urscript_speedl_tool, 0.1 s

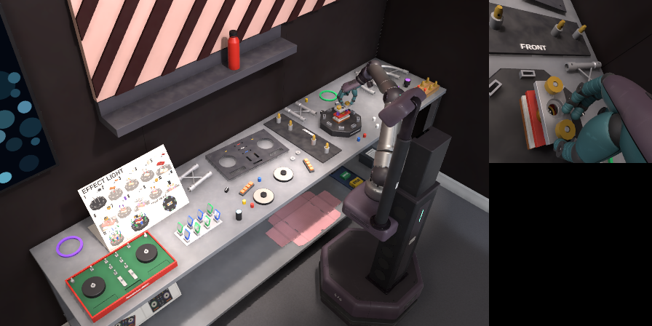R 544 1447 2105, 1 100 0, -100 1 6, 33, tips 15 22 125, 24 71 125, 6 70 125, -10 40 66, -21 39 60. Base. Camera 1588, -1 67 75, 100 1 0

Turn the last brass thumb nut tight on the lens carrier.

speedl(in_tool([0.000, -0.006, 0.002, 0.01, 0.06, -0.51]), a=5)
rq_move(167)
set_thumb([0.000, 0.000, 0.000])
set_index([0.000, 0.000, 0.000])
set_middle([0.000, 0.000, 0.000])
set_ring([0.000, 0.000, 0.000])
set_little([0.000, 0.000, 0.000])
set_base([0.000, 0.000, 0.00])
